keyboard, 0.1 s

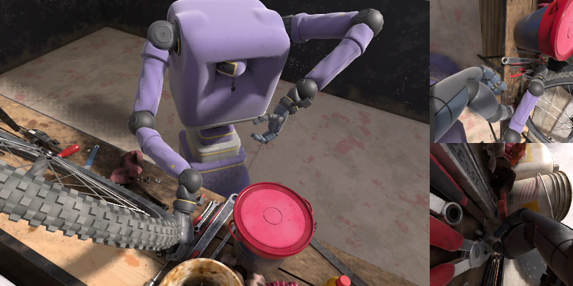R -67 733 297, -54 73 -43, 44 -20 -88, 7, tips 17 29 105, 26 52 106, 7 52 106. L 171 545 615, -95 1 -33, -10 -96 25, 34, tips 17 -15 105, 26 -65 106, 7 -65 106. Camera 757, 5 71 71, 100 -7 0

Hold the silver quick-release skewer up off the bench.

R> a1 f2 s1
